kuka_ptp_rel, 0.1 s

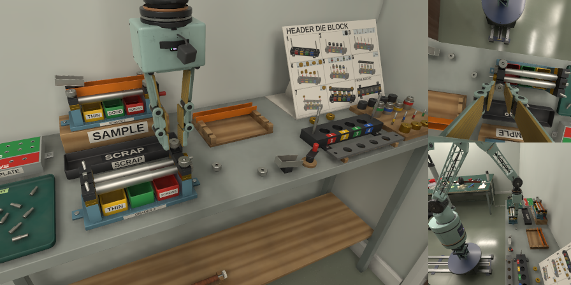R joints -5 37 107 0 36 5, 765 64 122, 0 0 -100, 0 100 0, 28. Torso joints 147. Base. Camera 235 219 472, 75 -36 -56, -42 -91 3

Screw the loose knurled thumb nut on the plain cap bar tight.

PTP_REL {A1 0.08, A2 -0.19, A3 0.64, A4 0.01, A5 -0.38, A6 -0.09}
